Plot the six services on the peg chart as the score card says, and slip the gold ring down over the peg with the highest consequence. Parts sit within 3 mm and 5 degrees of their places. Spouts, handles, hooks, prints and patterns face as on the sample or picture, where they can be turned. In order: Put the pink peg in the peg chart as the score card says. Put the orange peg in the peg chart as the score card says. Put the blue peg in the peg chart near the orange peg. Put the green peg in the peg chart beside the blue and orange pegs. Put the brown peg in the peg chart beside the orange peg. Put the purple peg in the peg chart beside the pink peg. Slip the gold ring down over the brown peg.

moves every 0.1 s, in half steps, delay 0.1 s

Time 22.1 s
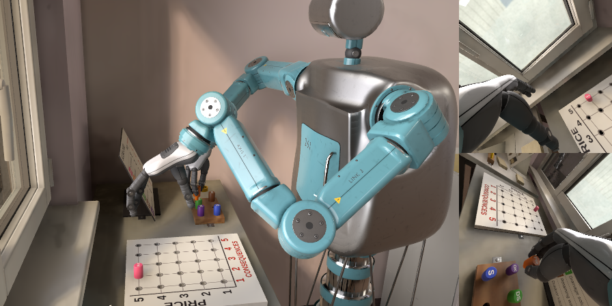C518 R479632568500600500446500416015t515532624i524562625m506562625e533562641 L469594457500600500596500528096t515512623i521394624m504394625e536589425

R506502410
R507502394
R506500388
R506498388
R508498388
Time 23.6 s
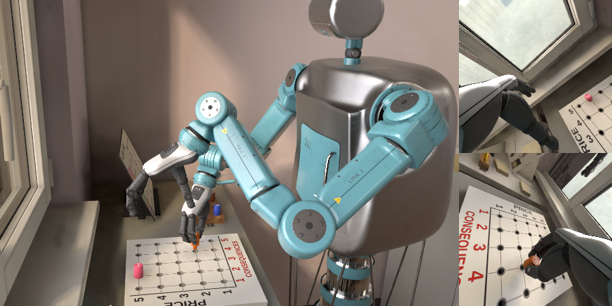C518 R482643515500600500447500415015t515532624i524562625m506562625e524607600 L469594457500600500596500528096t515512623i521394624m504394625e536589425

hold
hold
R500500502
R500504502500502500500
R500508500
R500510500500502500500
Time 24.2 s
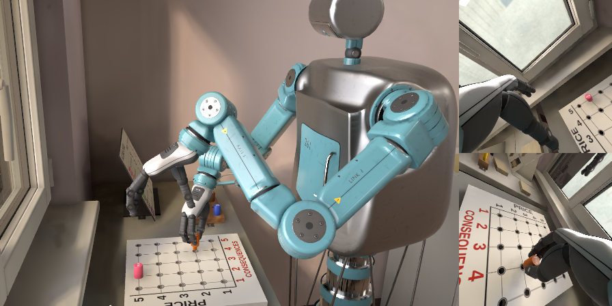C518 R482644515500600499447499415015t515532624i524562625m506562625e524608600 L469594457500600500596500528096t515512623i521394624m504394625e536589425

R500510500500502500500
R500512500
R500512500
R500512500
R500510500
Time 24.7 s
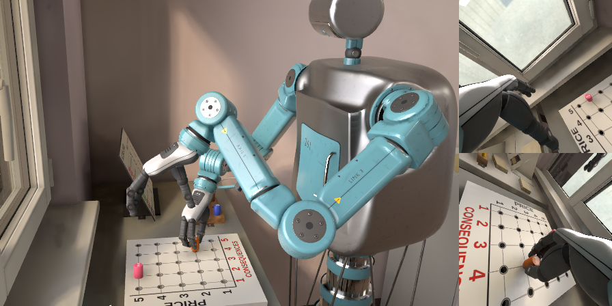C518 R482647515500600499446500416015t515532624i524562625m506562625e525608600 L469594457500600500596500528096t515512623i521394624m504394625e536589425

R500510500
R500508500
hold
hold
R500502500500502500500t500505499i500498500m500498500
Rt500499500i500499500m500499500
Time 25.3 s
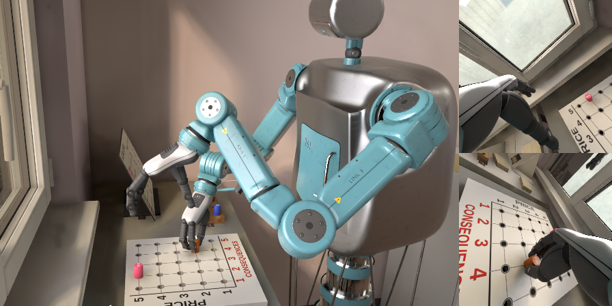C518 R482648515500600499445499416015t515532624i524562625m506562625e526609600 L469594457500600500596500528096t515512623i521394624m504394625e536589425

Ri500501500m500501500
Rt500498500i500502500m500502500
Rt500498500i500503500m500503500
R500498500t500498500i500503500m500503500
R500488500t500496500i500504500m500504500
R500474500m500504500
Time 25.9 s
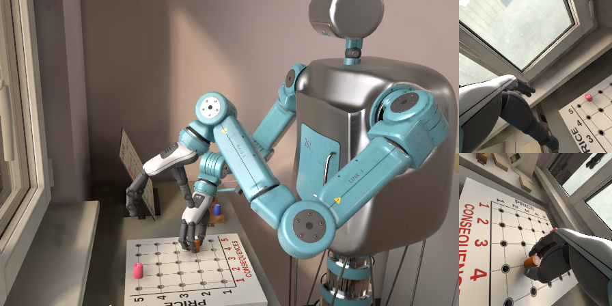C518 R482648515500600499445500416022t514528624i524566625m506565625e526609600 L469594457500600500596500528096t515512623i521394624m504394625e536589425

R500456502
R501440510
R507444537t501499500
R515456565
R520476588
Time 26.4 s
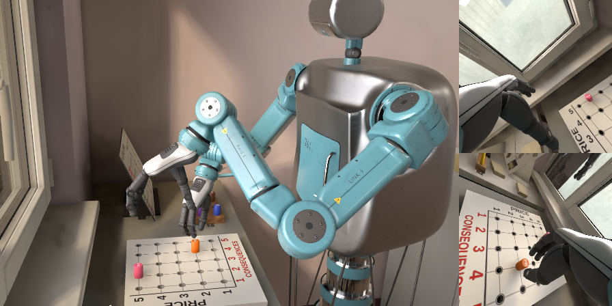C518 R483636520500600499445499416028t515525624i524568625m506569625e524604608 L469594457500600500596500528096t515512623i521394624m504394625e536589425

R523494598
R523502602502500498500
R523500602
R523500602
R523502598e530370582
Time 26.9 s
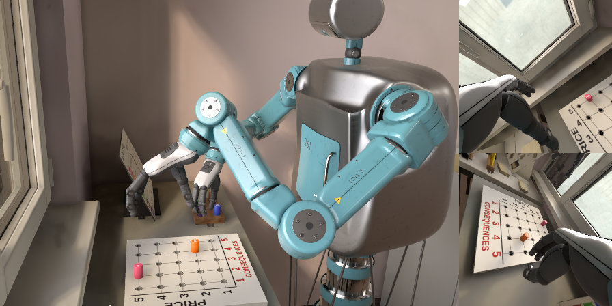C518 R489634543500600500445500417029t515525624i524568625m506569625e533588629 L469594457500600500596500528096t515512623i521394624m504394625e536589425

R518500579
R512500557502498500500e482374533
R509502541e443356508
R509502543e437356489 Le500500500
R510512551e467402490 Le500500500
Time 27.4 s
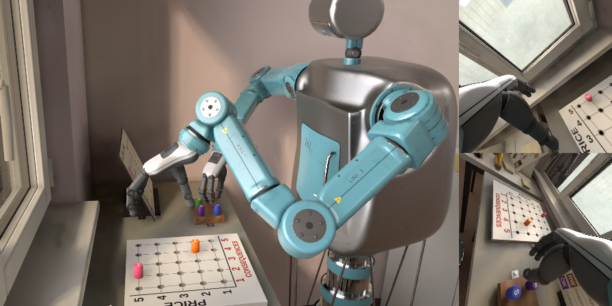C518 R493634562499600500446500416029t515525624i524568625m506569625e531553642 L469594457500600500596500528096t515512623i521394624m504394625e536589425

R512530555
R513546541
R507552521500498500500
R502546504
R500534500
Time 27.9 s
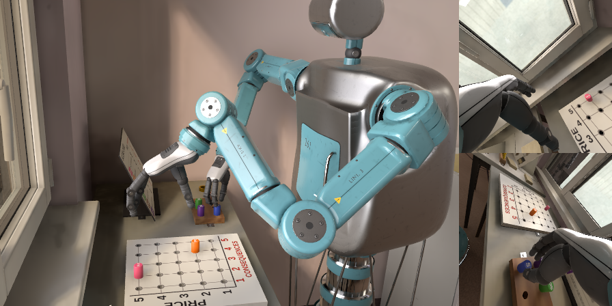C518 R495644573500600500446500416029t515525624i524568625m506569625e529548642 L469594457500600500596500528096t515512623i521394624m504394625e536589425

R500520500
R500510500
hold
hold
hold
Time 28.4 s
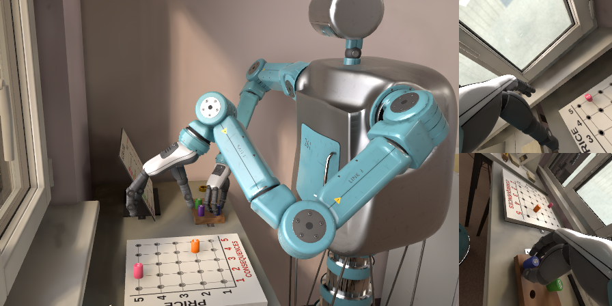C518 R495648573500600500446500416029t515525624i524568625m506569625e531552642 L469594457500600500596500528096t515512623i521394624m504394625e536589425

R500502500t500503500i500497500m500497500
R498506500t500505500i500495500m500492500
Rt500505500m500496500
Rt500505500i500495500m500496500
Rt500504500i500495500m500496500
R500498500t500500499i499500500m500501500
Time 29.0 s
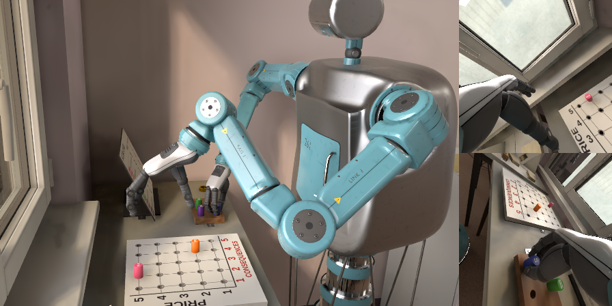C518 R495649573500600500446500416017t515530625i524563626m506562625e531553642 L469594457500600500596500528096t515512623i521394624m504394625e536589425

R500488500t500504498i499499499m500499499
R500474500t501509497i499497498m500498498
R500452496t501511497i499495498m500495498
R501436488
R501436462i499495499
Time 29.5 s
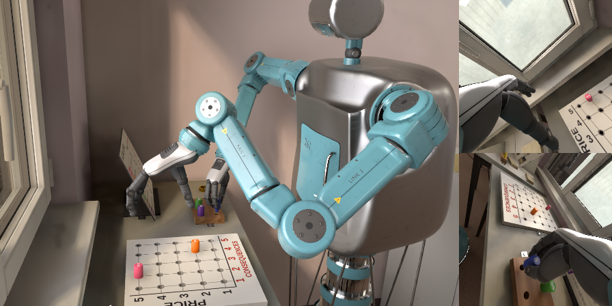C518 R495639572499600501447500415015t516532623i523563625m506562624e528541641 L469594457500600500596500528096t515512623i521394624m504394625e536589425

R502448440
R502470438
R500488446500502500500
R501498452
R504500450498498500500
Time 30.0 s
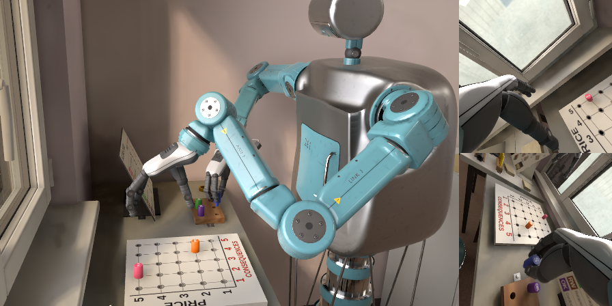C518 R495632557500600501445500416015t516532624i523563625m506562624e535562641 L469594457500600500596500528096t515512623i521394624m504394625e536589425

R503500432
R501500408
R501500394
R502500390
R504500390
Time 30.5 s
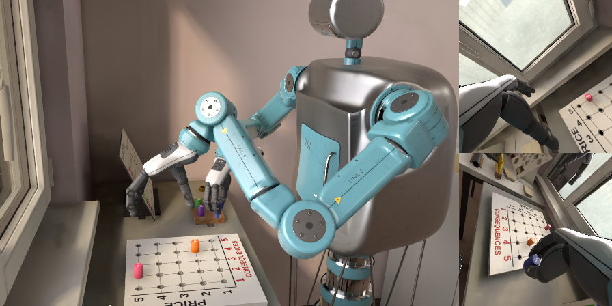C518 R496632534500600500447500415015t516532624i523563625m506562624e532596622 L469594457500600500596500528096t515512623i521394624m504394625e536589425

R504500390
R503504396
R503512402
R501528424
R501546452498498500500
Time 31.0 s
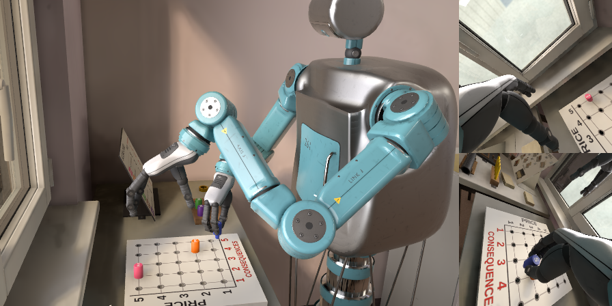C518 R497635508500600501447501415015t516532624i523563625m506562624e526611594 L469594457500600500596500528096t515512623i521394624m504394625e536589425

R502550478
R500538494
R500522500t500509498
hold
hold
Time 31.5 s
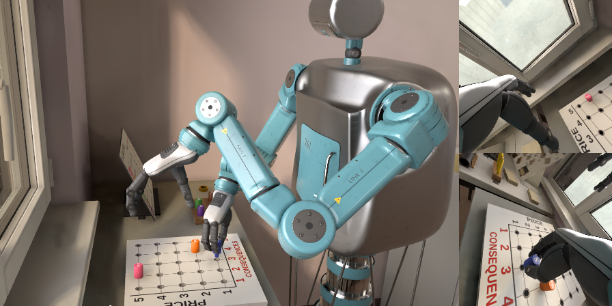C518 R497643505500600500447500415015t515532624i523563625m506562624e528613593 L469594457500600500596500528096t515512623i521394624m504394625e536589425

R500500500
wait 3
R500502500
R500506502500502500500
R500508502500504500500
R500510502
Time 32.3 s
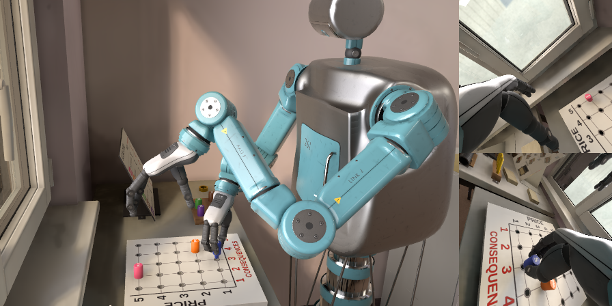C518 R497644505500600500447500415015t515532624i523563625m506562624e529613593 L469594457500600500596500528096t515512623i521394624m504394625e536589425

R500510500500502500500
R500512500
R500512500
R500512500
R500510500
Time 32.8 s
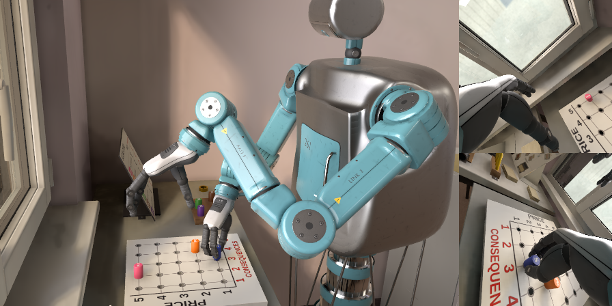C518 R497647505500600500445500416015t515532624i523563625m506562624e530613594 L469594457500600500596500528096t515512623i521394624m504394625e536589425

R500510500
R500508500
hold
hold
Rt500506498i500496499m500498499
R500500500500502500500t500501500i500499500m500499500
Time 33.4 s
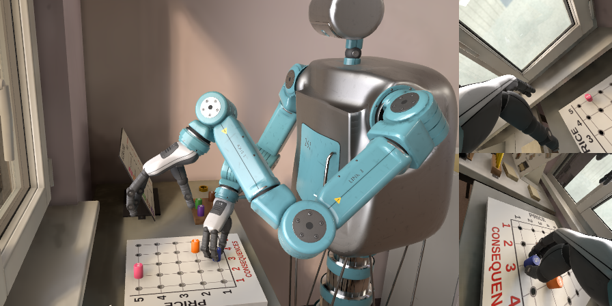C518 R497649505500600500445500416015t515532624i523563625m506562624e531613594 L469594457500600500596500528096t515512623i521394624m504394625e536589425

Rt500499500i500501500m500501500
Rt500499500i500502500m500502500
Rt500498500i500502500m500502500
R500498500t500498500i500503500m500503500
R500488500t500497500i500504500m500504500
R500472500t500497500i500503500
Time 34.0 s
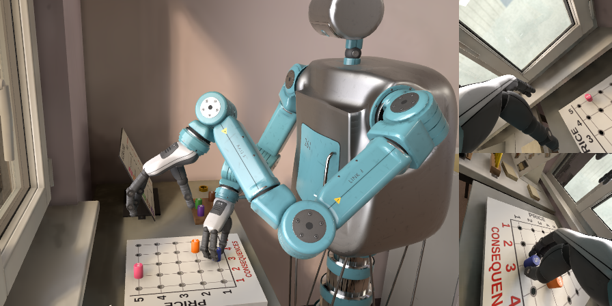C518 R497648505500600500445500417022t515529624i524566625m506565625e531613594 L469594457500600500596500528096t515512623i521394624m504394625e536589425

R498450506t500497500m500503500
R495434516
R489444547m500501501
R484464579t500499500
R481482599
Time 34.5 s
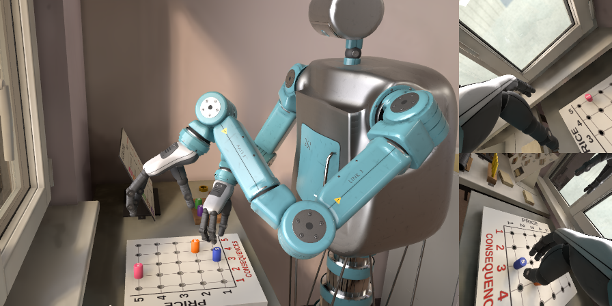C518 R495635512500600499445499417028t515526624i524568625m506569625e528609601 L469594457500600500596500528096t515512623i521394624m504394625e536589425

R478494607
R476500611502498498500
R476502611
R476500611
R476500611
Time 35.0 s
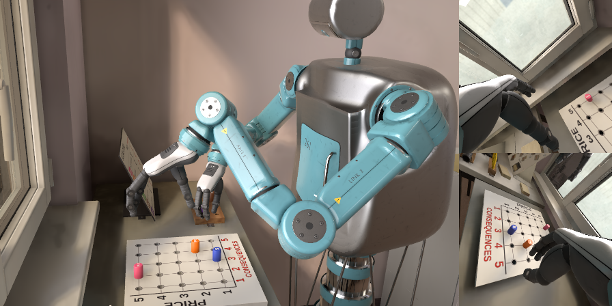C518 R489634541501600500445500416028t515525624i524568625m506569626e533588629 L469594457500600500596500528096t515512623i521394624m504394625e536589425

R476500611
R476502611
R479500599500498500500
R482500587e446324502
R482506583e440350476
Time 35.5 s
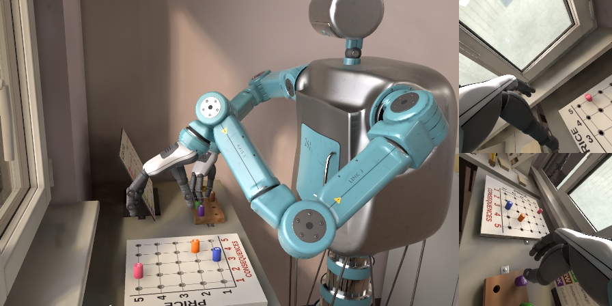C518 R484634568501600500446500416028t515525624i524568625m506569626e528546641 L469594457500600500596500528096t515512623i521394624m504394625e536589425

R482520583
R484538563
R488550529500498502500
R495550508500498500500
R500540504
